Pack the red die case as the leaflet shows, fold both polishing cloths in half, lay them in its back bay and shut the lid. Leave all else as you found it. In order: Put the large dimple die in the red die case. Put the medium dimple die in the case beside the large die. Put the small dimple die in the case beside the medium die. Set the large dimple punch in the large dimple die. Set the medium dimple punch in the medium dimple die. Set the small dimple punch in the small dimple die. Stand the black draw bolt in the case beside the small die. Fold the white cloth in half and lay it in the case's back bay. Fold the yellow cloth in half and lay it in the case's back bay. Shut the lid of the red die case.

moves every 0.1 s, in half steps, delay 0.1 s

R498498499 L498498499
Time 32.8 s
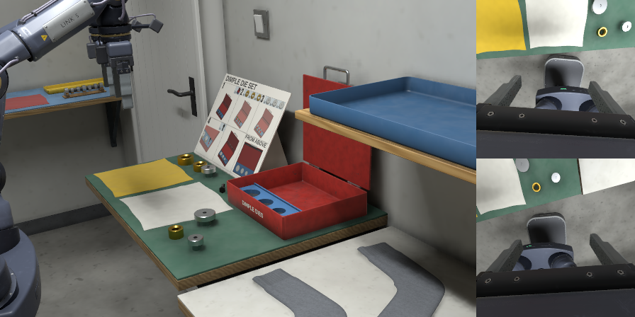C519 R435572566500600500531500405110e376547526 L415579631500600500531500405110e342549640

R498494499 L498494499
R498480499e502482501 L498480499e502482501
R496464499e500464500 L496464499e500464500
R496452499e501456503 L496452499e503456499
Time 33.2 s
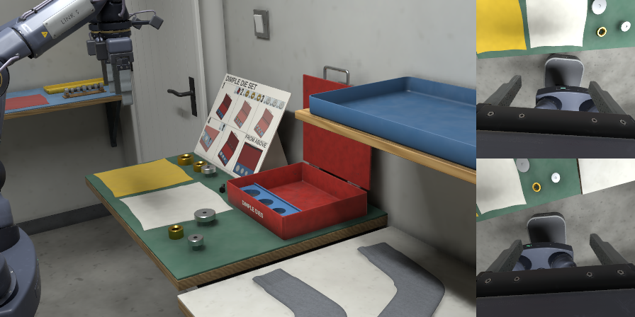C519 R436569566500600500531500405110e377546527 L415576631500600500531500405110e343547640

R498450499e500460508 L498450499e505460497
R498452499e498458506 L500452500e504460499
R498462499e501458496 L498462499e500458500
R499474497e500464492 L497474497e495462503
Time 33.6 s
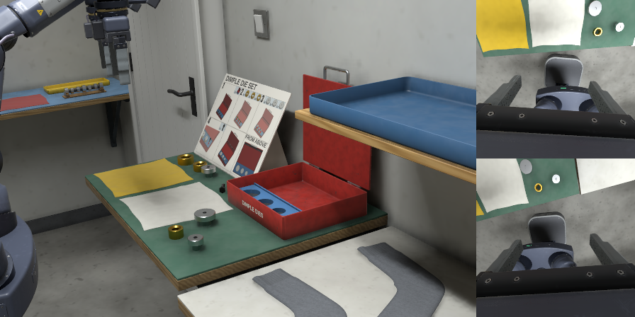C519 R435559566500600500531500405110e377536527 L415565631500600500531500405110e343538639

hold
hold
L497500501
hold
